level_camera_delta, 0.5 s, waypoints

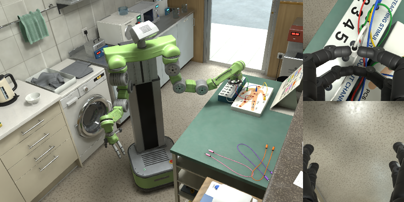R -366 1293 1302, 3 100 3, 71 0 -71, 126, tips 18 -74 147, 18 74 147, -18 74 147, -18 -74 147. L 562 1197 1881, 7 85 52, 100 -4 -7, 6, tips 18 12 130, 18 -10 130, -18 -5 131, -18 6 131. Base. Camera 2111, -5 57 82, 100 9 0

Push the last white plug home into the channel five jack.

R500500500500498500500t500500500i500500500m500500500r500500500 L505508536518498503494t500491494i500515491m500517488r500483488 B499500501
